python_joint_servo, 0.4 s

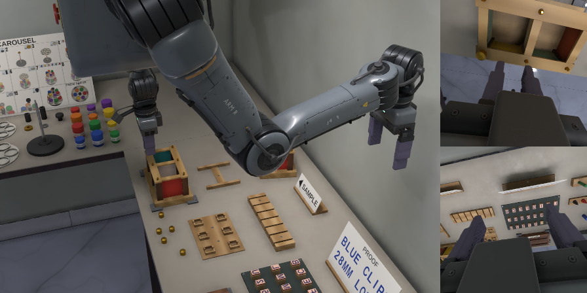R joints 24 -9 -10 79 -14 -105 26, 546 -97 368, 0 0 -100, 0 -100 0, 94. L joints -32 68 -39 97 -18 -25 80, 91 452 139, 0 0 -100, 0 -100 0, 29. Torso joints 752. Base. Camera -82 -958 1035, 23 81 -54, 96 -29 -3
right.servo_j([0.416, -0.149, -0.176, 1.386, -0.249, -1.830, 0.462])
right.gripper.move(0.094)
left.servo_j([-0.558, 1.188, -0.674, 1.691, -0.319, -0.437, 1.403])
left.gripper.move(0.029)
torso.move(0.752)
base.move(0.000, 0.000, 0.000)

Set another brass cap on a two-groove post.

left.servo_j([-0.484, 1.031, -0.747, 1.784, -0.315, -0.677, 1.375])
left.gripper.move(0.030)
